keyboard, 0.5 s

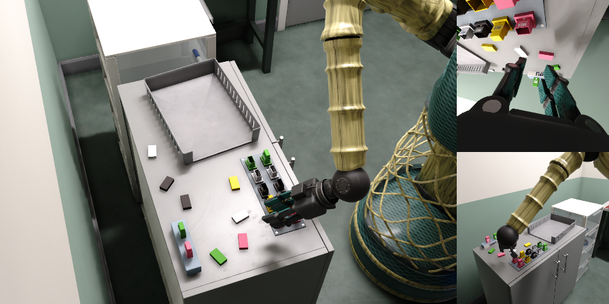R 138 1154 736, -69 72 10, -15 0 -99, 36. Base. Camera 1264, 1 78 63, 100 -2 0

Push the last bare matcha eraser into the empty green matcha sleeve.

> a94 f23 s62 e29
